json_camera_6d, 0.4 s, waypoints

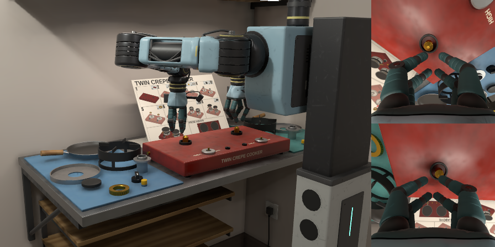R 204 -23 1589, -1 97 23, -78 14 -61, 18, tips 17 -17 131, 19 18 131, -19 7 128, -19 -10 128. L -29 16 1420, -1 97 23, -13 23 -96, 19, tips 18 18 131, 19 -17 130, -19 -10 128, -19 11 128. Base. Camera 464, 1 -97 -23
{"right": {"position": [0.204, -0.023, 1.589], "rotation": [0.627, 0.185, -0.757, -0.779, 0.137, -0.612], "gripper": 0.018, "thumb": [0.017, -0.017, 0.131], "index": [0.019, 0.018, 0.131], "middle": [-0.019, 0.007, 0.128], "ring": [-0.019, -0.010, 0.128]}, "left": {"position": [-0.029, 0.016, 1.420], "rotation": [0.991, 0.041, -0.128, -0.134, 0.227, -0.965], "gripper": 0.019, "thumb": [0.018, 0.018, 0.131], "index": [0.019, -0.017, 0.130], "middle": [-0.019, -0.010, 0.128], "ring": [-0.019, 0.011, 0.128]}, "base": [0.000, 0.000, 0.000]}

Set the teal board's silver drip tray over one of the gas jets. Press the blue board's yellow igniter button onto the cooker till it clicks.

{"right": {"position": [0.293, -0.049, 1.643], "rotation": [0.846, 0.124, -0.519, -0.534, 0.189, -0.824], "gripper": 0.019, "thumb": [0.018, -0.017, 0.131], "index": [0.019, 0.018, 0.131], "middle": [-0.019, 0.017, 0.131], "ring": [-0.019, -0.018, 0.130]}, "left": {"position": [-0.056, 0.024, 1.334], "rotation": [0.917, -0.082, 0.390, 0.398, 0.217, -0.891], "gripper": 0.029, "thumb": [0.018, 0.023, 0.131], "index": [0.019, -0.023, 0.131], "middle": [-0.019, -0.023, 0.131], "ring": [-0.019, 0.022, 0.131]}, "base": [0.000, 0.000, 0.000]}
